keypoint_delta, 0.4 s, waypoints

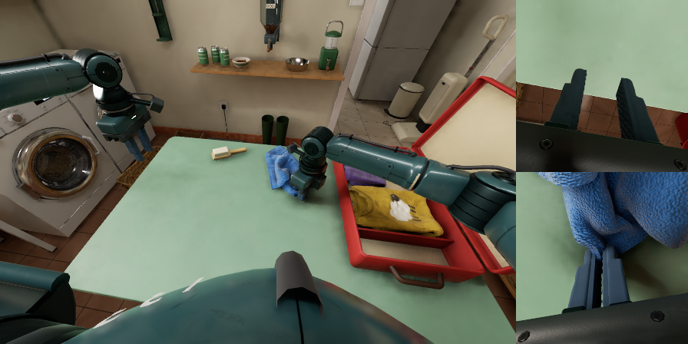R 142 491 374, 0 100 0, 72 0 70, 4. L -311 338 405, -1 100 -1, -16 -1 -99, 31. Base. Head 9 46. Camera 506, 0 72 70, 100 0 0

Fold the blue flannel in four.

R503503502503500503497500496 L500500501501501499500501499 B500500500
